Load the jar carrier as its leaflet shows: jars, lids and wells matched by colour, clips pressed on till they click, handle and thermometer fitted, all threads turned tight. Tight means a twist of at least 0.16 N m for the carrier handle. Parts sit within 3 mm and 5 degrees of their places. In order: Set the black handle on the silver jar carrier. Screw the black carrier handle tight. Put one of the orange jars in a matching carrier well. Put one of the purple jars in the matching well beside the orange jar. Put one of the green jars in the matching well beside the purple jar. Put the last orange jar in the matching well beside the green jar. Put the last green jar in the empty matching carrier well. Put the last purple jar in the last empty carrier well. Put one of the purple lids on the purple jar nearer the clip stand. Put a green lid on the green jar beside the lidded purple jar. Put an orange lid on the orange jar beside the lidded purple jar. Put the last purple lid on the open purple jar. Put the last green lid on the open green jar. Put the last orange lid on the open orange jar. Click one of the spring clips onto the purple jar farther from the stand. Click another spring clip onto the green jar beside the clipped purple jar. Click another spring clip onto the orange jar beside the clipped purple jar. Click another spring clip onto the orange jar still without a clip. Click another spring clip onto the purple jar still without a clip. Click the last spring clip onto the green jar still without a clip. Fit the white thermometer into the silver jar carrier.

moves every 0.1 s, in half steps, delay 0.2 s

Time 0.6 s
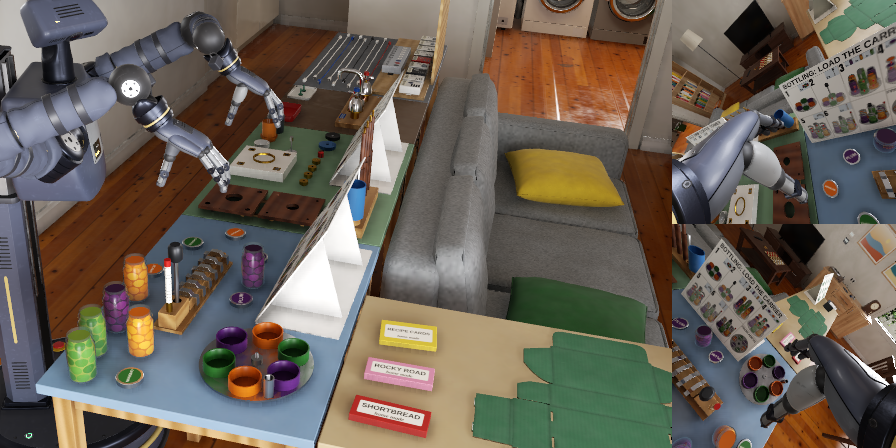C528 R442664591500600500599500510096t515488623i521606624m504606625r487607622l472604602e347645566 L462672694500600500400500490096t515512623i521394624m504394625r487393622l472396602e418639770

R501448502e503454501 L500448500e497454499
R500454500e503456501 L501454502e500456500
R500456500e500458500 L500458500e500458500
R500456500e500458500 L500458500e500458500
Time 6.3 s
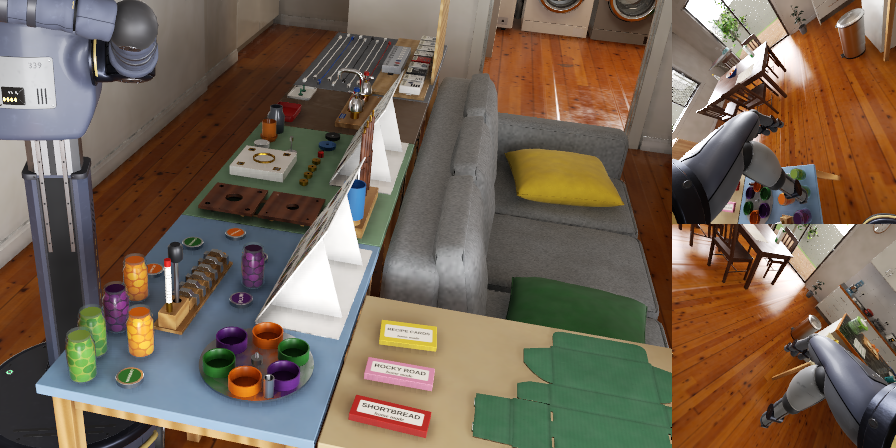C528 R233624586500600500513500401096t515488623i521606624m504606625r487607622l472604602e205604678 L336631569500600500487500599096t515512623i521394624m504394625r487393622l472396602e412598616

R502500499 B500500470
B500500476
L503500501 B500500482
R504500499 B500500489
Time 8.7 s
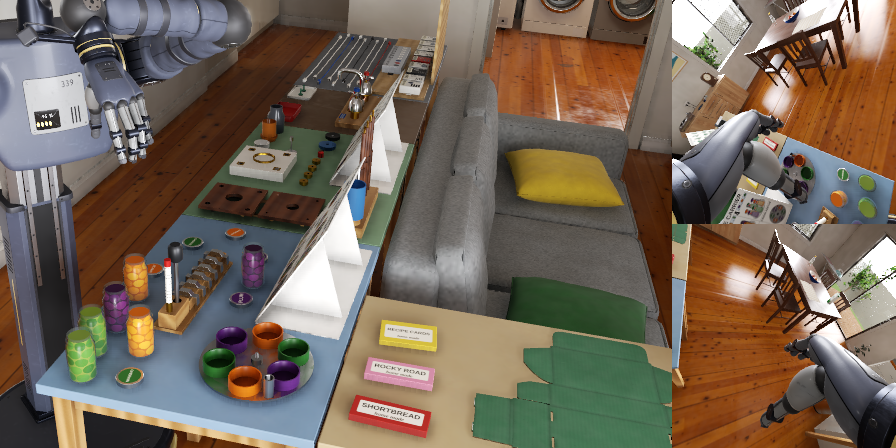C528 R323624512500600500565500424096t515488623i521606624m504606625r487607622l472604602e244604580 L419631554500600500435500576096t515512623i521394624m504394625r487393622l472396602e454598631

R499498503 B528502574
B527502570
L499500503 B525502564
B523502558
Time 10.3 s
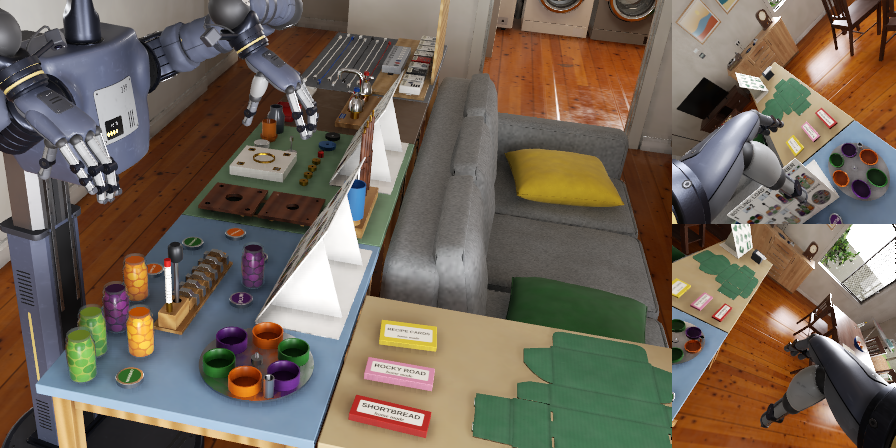C528 R416623502500600500593500463096t515488623i521606624m504606625r487607622l472604602e321604523 L481631584500600500407500537096t515512623i521394624m504394625r487393622l472396602e478598671

hold
hold
hold
B500500500
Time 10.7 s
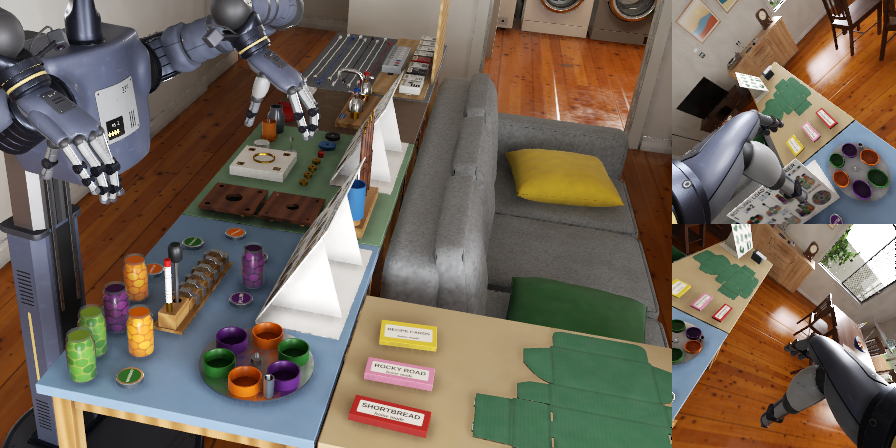C528 R417623502500600500593500464096t515488623i521606624m504606625r487607622l472604602e321604523 L482631585500600500407500537096t515512623i521394624m504394625r487393622l472396602e478598671

L497506499497500503500
L491514493494500511500
L482524488489500517500e507510506
L473532485486498525500e508512510
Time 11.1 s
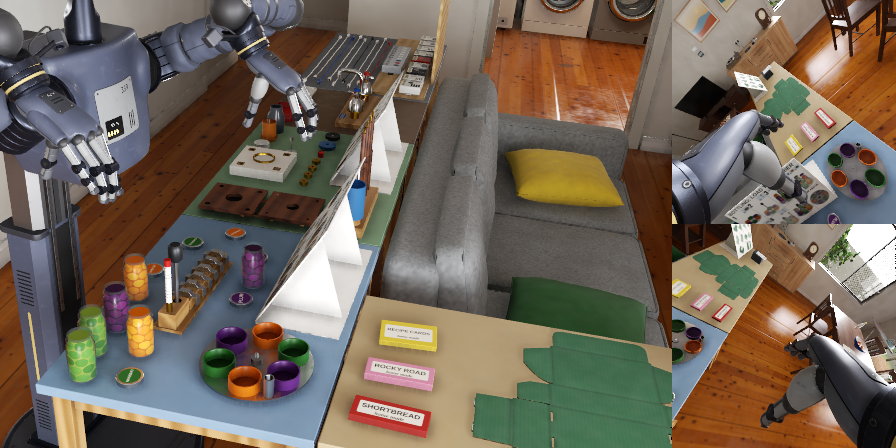C528 R417623502500600500593500464096t515488623i521606624m504606625r487607622l472604602e321604523 L481632584498600499407499537096t515512623i521394624m504394625r487393622l472396602e478598672

L463538482481496533500e511518513
L453542478478494543500e516528513
L444544477476490553500e518536514
L436542478474486560500e520542518
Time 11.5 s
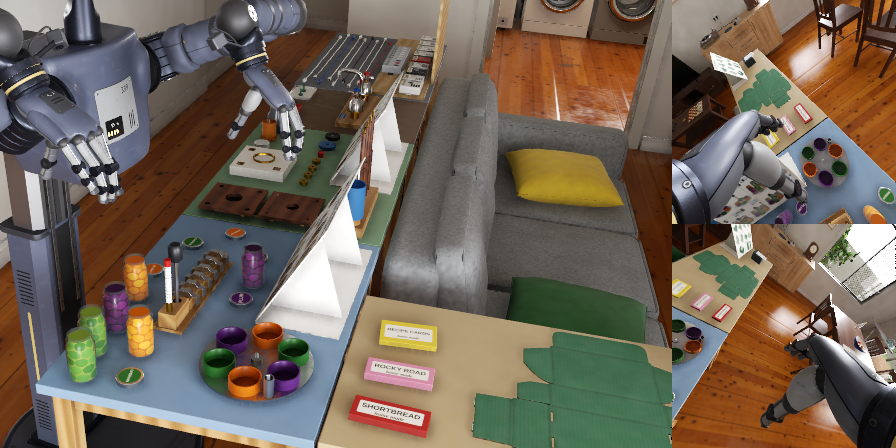C528 R417623502500600500593500464096t515488623i521606624m504606625r487607622l472604602e321604523 L474639580477596487408483536096t515512623i521394624m504394625r487393622l472396602e480601673

L429534478473482569500e520544522
L423524479475476579500e518546525
L422514481479470588500e518552525
L428502485482464597500e518558529
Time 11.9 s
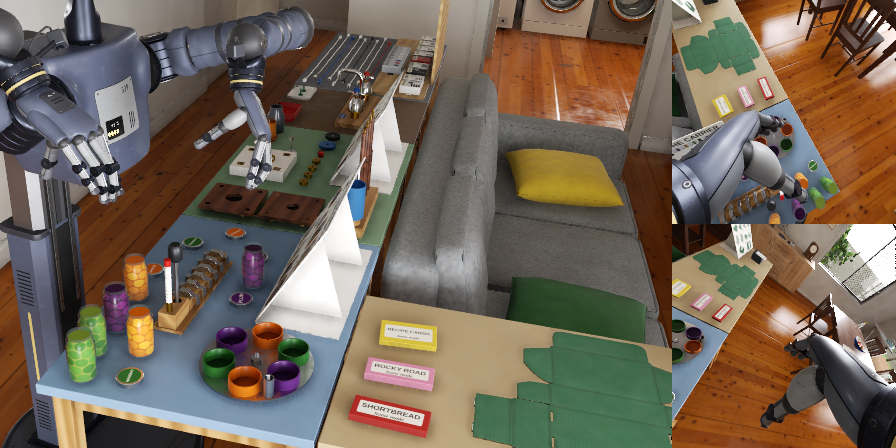C528 R417623502500600500593500464096t515488623i521606624m504606625r487607622l472604602e321604523 L457647574439571465421448532096t515512623i521394624m504394625r487393622l472396602e484610677

L439490487488458606500e515556533
L457482489495454614500e512562532
L477476492502450620500e511566539
L500480496508448624500e506566538
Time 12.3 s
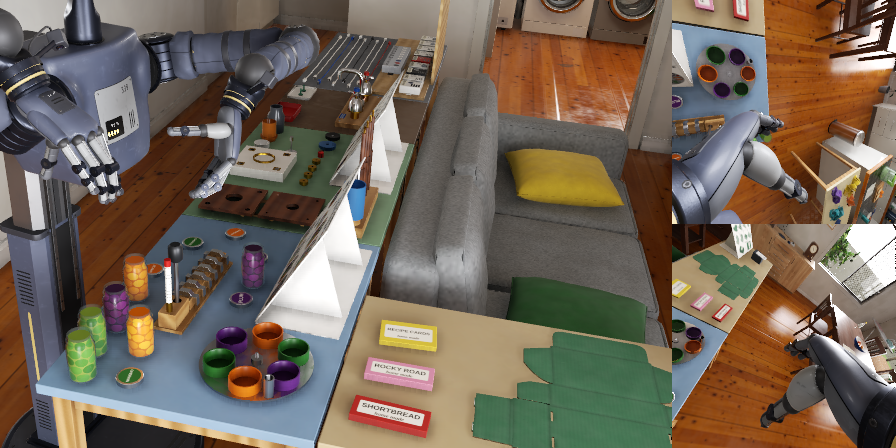C528 R417623502500600500593500464096t515488623i521606624m504606625r487607622l472604602e321604523 L442644569422511438469408523096t515512623i521394624m504394625r487393622l472396602e487621683

L521488498514446628500e503566542
L542502503519446630500e499570541
L559524509524446632500e495566543
L569548516526446632500
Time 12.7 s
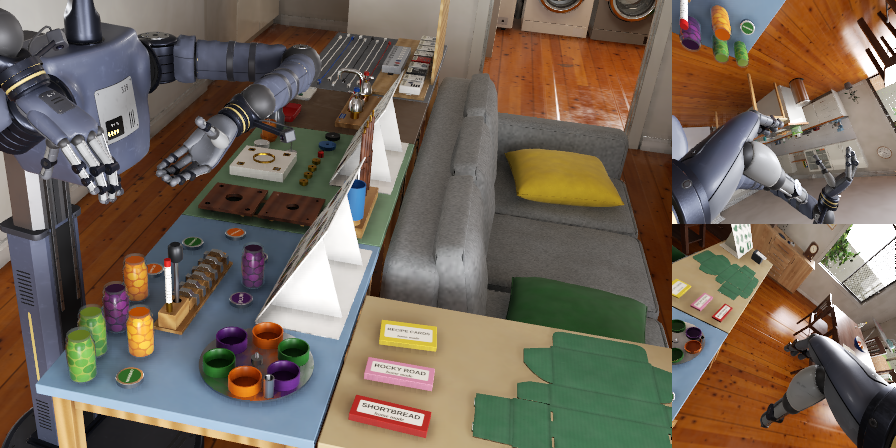C528 R417623502500600500593500464096t515488623i521606624m504606625r487607622l472604602e321604523 L445638567470462413550416520096t515512623i521394624m504394625r487393622l472396602e489635691

L572572523528444631500
L567594534531444628500
L554612545532446621500
L540624557532446614500e480550542
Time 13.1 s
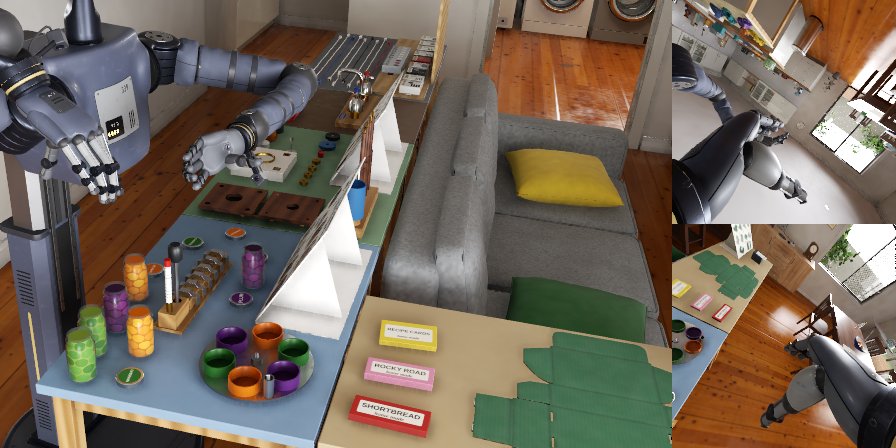C528 R417623502500600500593500464096t515488623i521606624m504606625r487607622l472604602e321604523 L463652571540488409590486541096t515512623i521394624m504394625r487393622l472396602e487648700

L524630568534444607500e481540540
L508630574534444598500e482534535
L491626581533446588500e479532534
L479616583533450579500
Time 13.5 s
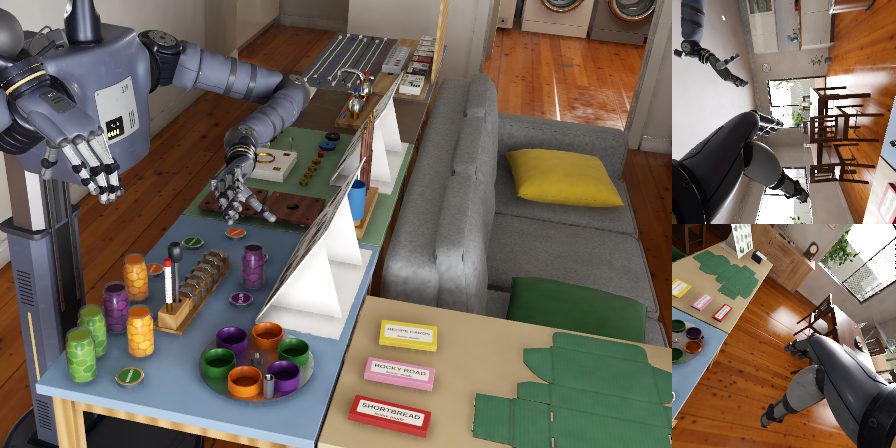C528 R417623502500600500593500464096t515488623i521606624m504606625r487607622l472604602e321604523 L471685587554560441545538581096t515512623i521394624m504394625r487393622l472396602e482660711

L469602585534454570500
L461588582532456560500
L461572576530462548500e487516520
L462558567527468541500e489508517
